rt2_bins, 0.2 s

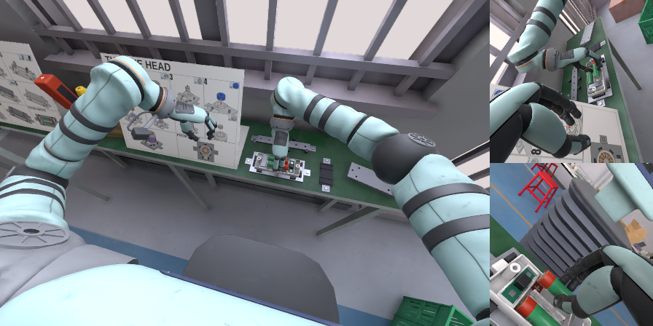R 427 2 827, -12 -1 -99, -99 0 12, 13, tips 13 26 104, 20 51 106, 6 51 105. L 402 215 943, 0 -1 -100, -50 86 -1, 23, tips 13 -22 104, 20 -57 105, 6 -57 105. Base. Head 14 52. Camera 144 21 1324, 47 15 -87, 24 -97 -4

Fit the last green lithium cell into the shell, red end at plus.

0 128 128 127 128 128 128 255 128 128 128 128 128 128 128 128 128 128 128 128 128 128 128 184 128 128 128 128 128 128 128 128 128 128 128 128 128 128
